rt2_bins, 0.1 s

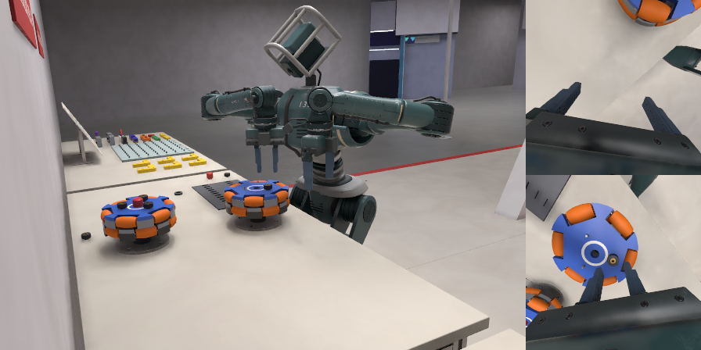R 372 144 173, -1 0 -100, -67 74 1, 36. L 361 339 173, 0 -1 -100, -96 -27 0, 110. Base. Camera 1181 1083 480, -62 -74 -26, -76 65 -4

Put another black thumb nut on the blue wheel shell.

0 128 128 128 128 128 128 171 128 128 128 128 128 128 0 128 128 129
